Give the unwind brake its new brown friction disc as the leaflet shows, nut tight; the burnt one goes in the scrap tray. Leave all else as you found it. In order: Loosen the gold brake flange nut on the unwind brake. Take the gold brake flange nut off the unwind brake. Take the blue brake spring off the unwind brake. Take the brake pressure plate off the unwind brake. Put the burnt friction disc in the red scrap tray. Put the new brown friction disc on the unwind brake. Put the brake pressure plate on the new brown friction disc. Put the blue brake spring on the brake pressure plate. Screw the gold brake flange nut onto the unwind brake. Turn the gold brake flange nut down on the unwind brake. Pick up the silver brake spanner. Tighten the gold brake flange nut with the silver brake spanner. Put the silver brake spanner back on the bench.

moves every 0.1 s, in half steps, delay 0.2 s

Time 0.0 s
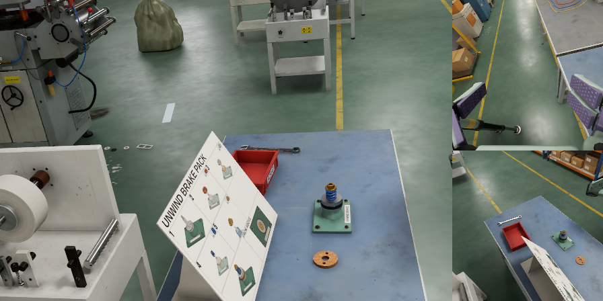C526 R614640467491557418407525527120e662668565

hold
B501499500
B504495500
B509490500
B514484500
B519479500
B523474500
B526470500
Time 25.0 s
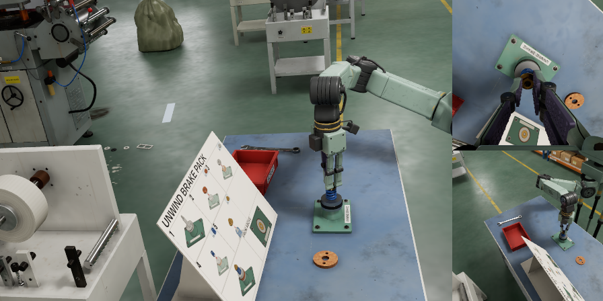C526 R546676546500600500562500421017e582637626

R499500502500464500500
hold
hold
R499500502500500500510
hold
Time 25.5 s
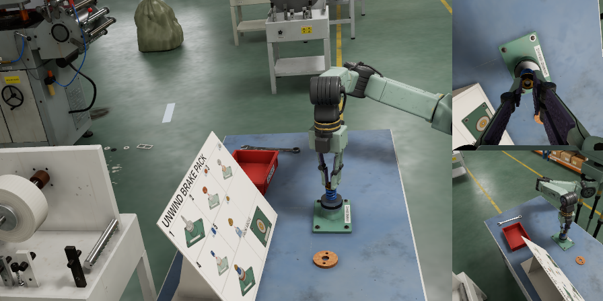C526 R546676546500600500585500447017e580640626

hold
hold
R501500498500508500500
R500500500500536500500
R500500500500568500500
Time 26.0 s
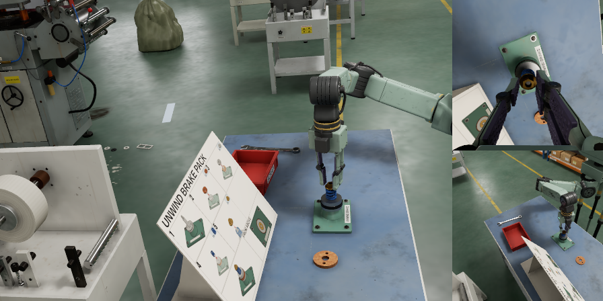C526 R546676546500600500584500445027e580640626

R499500502500596500500e517460502
R500500500500608500500
R500498500500614500500
R499498502500618500500
R499500502500616500500e513474500
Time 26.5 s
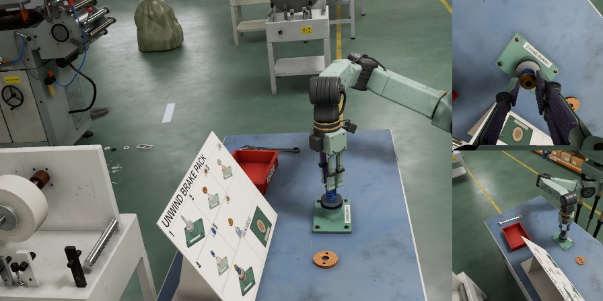C526 R546676546500600500526500404027e584631626

R499500502500614500500e507486499
R500500500500616500500e499504502
R502500501500618500500e502498501
R502500501500616500500e499504502
R502500501500614500500e505494503
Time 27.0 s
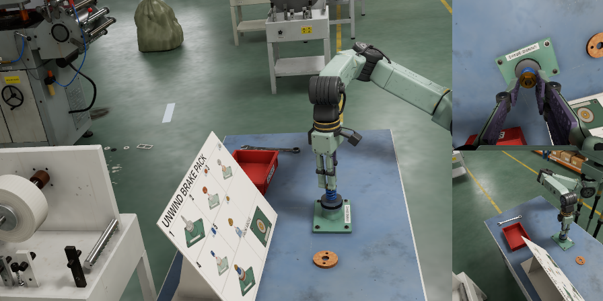C526 R545676546500600500422500437027e586627626

R500500500500614500500e501502503
R500500500500616500500e500502500
R500500500500618500500e497508501
R502500501500616500500e502496501
R503500499500616500500e500500500
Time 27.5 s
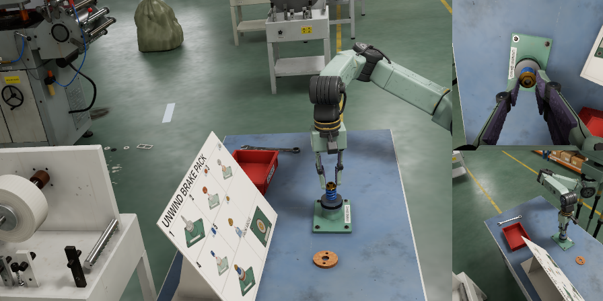C526 R546676546500600500403500525027e586628626

R501500498500616500500e503494499
R501500498500614500500e500500500
R500498500500618500500e497504501
R501500498500618500500e498502499
R499502497500618500500e499500497
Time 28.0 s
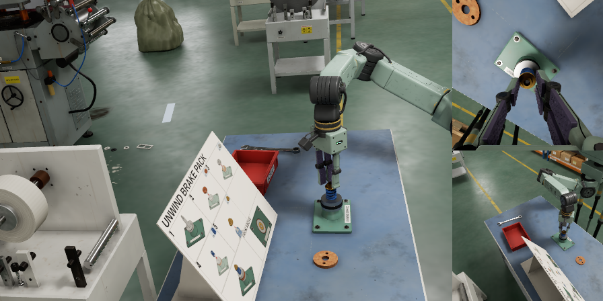C526 R546676546500600500473500596027e586627626

R499500497500618500500e501496498
R500500500500614500500e496508500
R500500500500604500500e498500499
R500500500500588500500
R500500500500554500500
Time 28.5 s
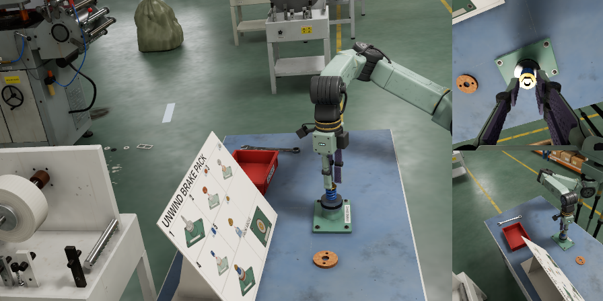C526 R546676546500600500569500572027e586628626

hold
hold
R500500500500500500484
hold
hold
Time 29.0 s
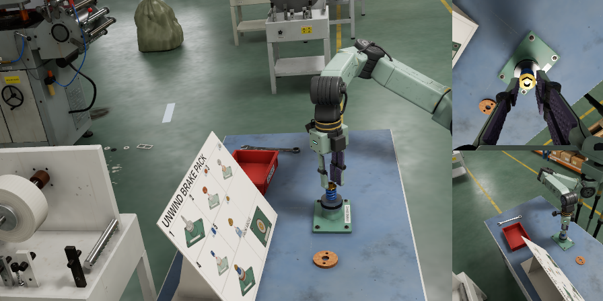C526 R546676546500600500589500546027e587625626

hold
hold
hold
R500500500501494498493
R502500501501464498500
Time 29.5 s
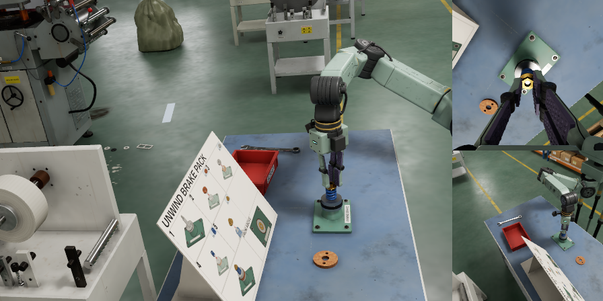C526 R546676546499600500589501546017e587625626

R502500501500430500500
R502500501500404500500e480544504
R502500501500390500500
R501500503500384500500
R501500503500384500500e491522500
